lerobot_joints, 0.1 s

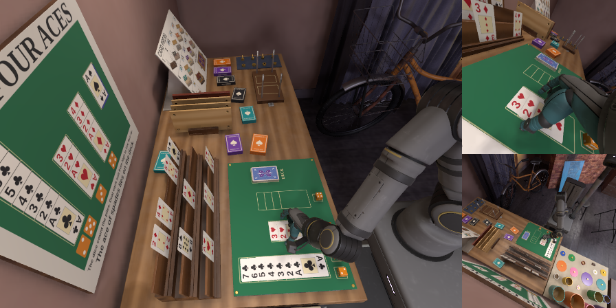R joints 41 27 57 132 100 -64 -13, 423 -39 842, 31 0 -95, 0 -100 0, 43, tips 12 1 105, 12 78 106, 5 37 62. Torso joints 494. Base. Camera 560 235 1524, 1 -64 -77, -100 4 -4
{"j1.pos": 41.3, "j2.pos": 26.8, "j3.pos": 57.3, "j4.pos": 131.6, "j5.pos": 100.2, "j6.pos": -63.9, "j7.pos": -12.7, "grip.pos": 54, "thumb_x.pos": 12.4, "thumb_y.pos": 1.0, "thumb_z.pos": 104.6, "index_x.pos": 12.5, "index_y.pos": 77.6, "index_z.pos": 105.6, "middle_x.pos": 5.2, "middle_y.pos": 36.6, "middle_z.pos": 62.1, "t1.pos": 493.7, "forward.pos": 0.0, "left.pos": 0.0, "turn_left.pos": 0.0}

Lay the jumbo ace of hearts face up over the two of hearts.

{"j1.pos": 41.9, "j2.pos": 24.8, "j3.pos": 58.3, "j4.pos": 131.7, "j5.pos": 100.5, "j6.pos": -63.1, "j7.pos": -12.1, "grip.pos": 54, "thumb_x.pos": 12.3, "thumb_y.pos": 0.5, "thumb_z.pos": 104.6, "index_x.pos": 12.5, "index_y.pos": 77.7, "index_z.pos": 105.6, "middle_x.pos": 5.2, "middle_y.pos": 36.6, "middle_z.pos": 62.1, "t1.pos": 493.7, "forward.pos": 0.2, "left.pos": 0.2, "turn_left.pos": 0.0}
